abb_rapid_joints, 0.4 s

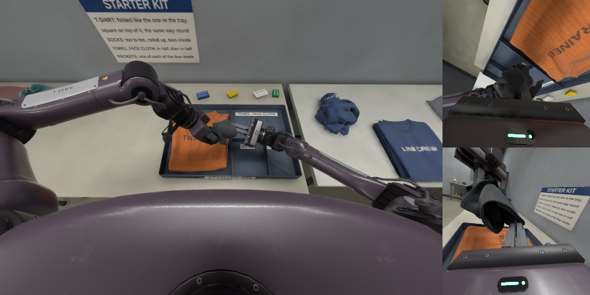R joints 19 50 -55 95 -7 39 -161, 478 -42 202, 32 94 8, 88 -33 34, 3. L joints 79 49 -85 121 -62 -1 102, 405 33 241, 5 -50 -86, 85 47 -22, 10. Torso joints 842. Base. Head 0 63. Camera 119 0 713, 45 0 -89, 0 -100 0
T_ROB_R: MoveAbsJ [19.0,49.7,-55.2,95.4,-6.7,39.1,-160.8], vmax, fine, tool0;
T_ROB_R: g_MoveTo 2.7;
T_ROB_L: MoveAbsJ [79.2,49.2,-84.8,121.2,-61.6,-0.5,101.6], vmax, fine, tool0;
T_ROB_L: g_MoveTo 9.9;
Set_torso [842.4];
Set_base [0.0,0.0,0.0];
Set_head [-0.1,63.0];

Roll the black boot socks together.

T_ROB_R: MoveAbsJ [16.7,52.6,-53.8,96.0,-6.0,42.0,-160.5], vmax, fine, tool0;
T_ROB_R: g_MoveTo 0.0;
T_ROB_L: g_MoveTo 7.8;
Set_base [0.0,0.1,0.0];
Set_head [0.0,63.0];
